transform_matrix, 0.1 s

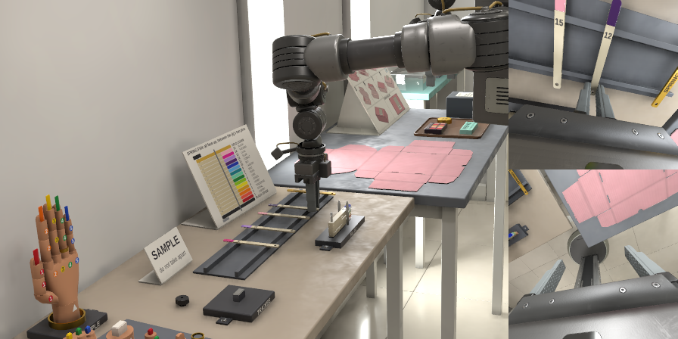R 356 -151 296, 0 0 -100, 0 -100 0, 110. L 527 195 28, -1 0 -100, 23 -97 0, 11. Camera -532 1737 665, 60 -75 -28, -79 -61 -6
right matrix: 1.000 0.000 0.000 0.356 0.000 -1.000 0.002 -0.151 0.000 -0.002 -1.000 0.296; gripper: 0.110
left matrix: 0.974 0.228 -0.006 0.527 0.228 -0.974 0.000 0.195 -0.006 -0.001 -1.000 0.028; gripper: 0.011

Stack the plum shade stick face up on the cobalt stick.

right matrix: 1.000 -0.001 0.000 0.356 -0.001 -1.000 0.001 -0.151 0.000 -0.001 -1.000 0.296
left matrix: 0.987 0.162 -0.006 0.522 0.162 -0.987 0.000 0.199 -0.006 -0.001 -1.000 0.047; gripper: 0.000
